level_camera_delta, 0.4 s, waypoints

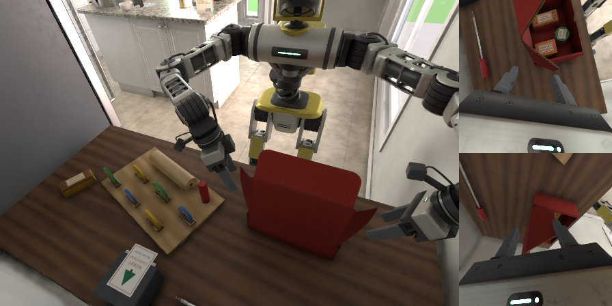R -23 494 403, 37 91 -17, -2 19 98, 68. L 295 494 254, -47 86 22, 73 23 64, 68. Base. Camera 1519, -4 71 70, 100 6 0

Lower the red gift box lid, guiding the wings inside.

R518501502499500500500 L490502515 B500500500
